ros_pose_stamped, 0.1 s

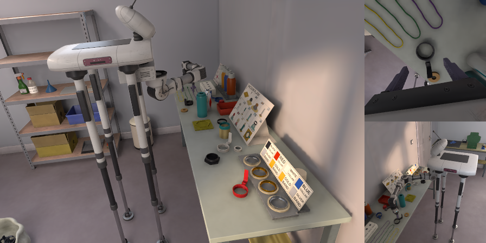R 488 568 930, 0 0 -100, 87 -50 0, 89. Base. Camera 257 -1408 1669, 7 88 -46, 99 -12 -8
pose: {position: {x: 0.4881, y: 0.5680, z: 0.9301}, orientation: {x: 0.866, y: 0.500, z: -0.002, w: 0.001}}
gripper: {position: 0.0893}
base: {forward: 0.0000, left: 0.0000, turn_left: 0.000}

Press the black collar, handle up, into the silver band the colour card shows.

pose: {position: {x: 0.4890, y: 0.5718, z: 0.9071}, orientation: {x: 0.866, y: 0.500, z: 0.001, w: -0.001}}
base: {forward: 0.0000, left: -0.0002, turn_left: 0.000}
